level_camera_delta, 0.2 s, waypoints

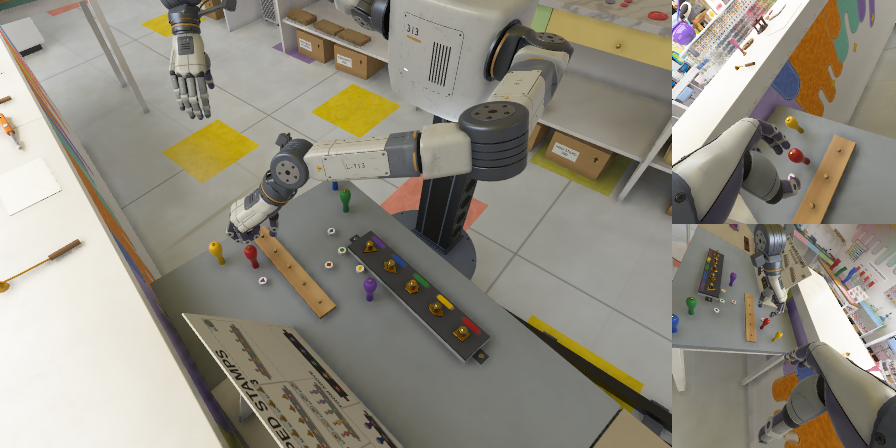R -327 526 826, 0 100 0, 7 0 -100, 96, tips 15 -12 123, 21 106 124, 4 106 125, -13 107 122, -28 104 102. L -198 664 526, 1 100 1, 99 -1 13, 43, tips 15 -17 124, 23 -76 125, 6 -75 125, -10 -41 65, -22 -39 59. Base. Camera 1638, -4 77 63, 100 5 0

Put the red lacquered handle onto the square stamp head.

R500499500500500500500r500500500 L474510496499500501499t500499500i500500499m500500500r500500500l500500500 B500500500
